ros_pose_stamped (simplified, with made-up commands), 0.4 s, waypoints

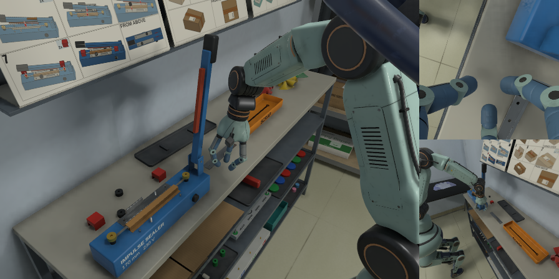R 422 -122 914, 8 18 -98, 99 -13 6, 28, tips 0 -23 147, 19 11 147, -19 11 146. Base. Camera 50 498 1489, 47 -68 -57, -82 -58 1
pose: {position: {x: 0.4222, y: -0.1216, z: 0.9142}, orientation: {x: -0.748, y: -0.656, z: -0.092, w: 0.042}}
gripper: {position: 0.0283}
thumb: {thumb_x: 0.0000, thumb_y: -0.0226, thumb_z: 0.1468}
index: {index_x: 0.0186, index_y: 0.0110, index_z: 0.1468}
middle: {middle_x: -0.0193, middle_y: 0.0111, middle_z: 0.1465}
base: {forward: 0.0000, left: 0.0000, turn_left: 0.000}

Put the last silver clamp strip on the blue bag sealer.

pose: {position: {x: 0.4830, y: -0.2160, z: 0.8902}, orientation: {x: -0.741, y: -0.671, z: -0.015, w: -0.002}}
gripper: {position: 0.0287}
thumb: {thumb_x: 0.0000, thumb_y: -0.0223, thumb_z: 0.1467}
index: {index_x: 0.0178, index_y: 0.0104, index_z: 0.1468}
middle: {middle_x: -0.0194, middle_y: 0.0111, middle_z: 0.1464}
